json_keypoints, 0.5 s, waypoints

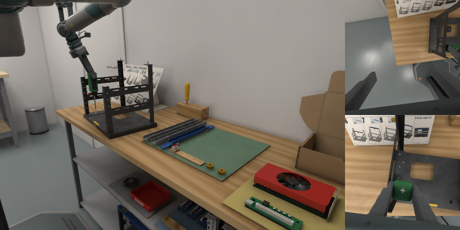R 467 128 1049, 39 0 -92, -13 -99 -5, 42. L 472 400 1306, 0 0 -100, 0 -100 0, 128. Base. Camera -76 -1058 1219, 67 68 -31, 71 -70 0
{"right": {"points": [420.1, 128.0, 1159.6, 471.5, 158.1, 1051.0, 463.4, 97.2, 1047.8]}, "left": {"points": [472.8, 400.3, 1426.0, 472.5, 326.3, 1306.0, 472.4, 474.3, 1306.0]}, "base": [0.0, 0.0, 0.000]}

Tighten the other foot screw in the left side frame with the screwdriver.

{"right": {"points": [418.7, 127.4, 1151.2, 469.3, 152.7, 1042.3, 462.3, 101.7, 1039.4]}, "left": {"points": [472.7, 399.8, 1426.0, 472.6, 325.9, 1306.0, 472.5, 473.9, 1306.1]}, "base": [0.0, 0.2, 0.001]}
